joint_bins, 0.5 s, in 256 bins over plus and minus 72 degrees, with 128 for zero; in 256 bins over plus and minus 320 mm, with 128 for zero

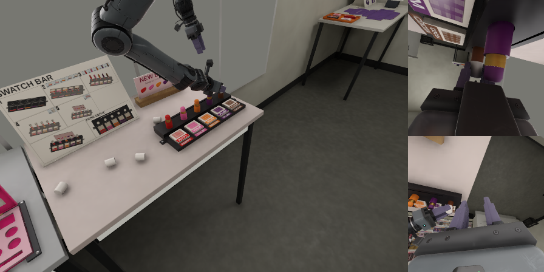R joints 85 3 -124 61 -76 21 -62, 480 -115 203, -29 -18 -94, 51 -86 0, 36. L joints 48 29 -123 94 15 -6 -134, 279 -50 83, 14 -81 -57, 98 18 -1, 27. Torso joints 669. Base. Camera -346 612 598, 56 -49 -67, -68 -73 -4

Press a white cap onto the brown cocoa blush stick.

128 128 128 128 128 128 128 98 129 130 128 132 127 127 128 0 128 128 128 128
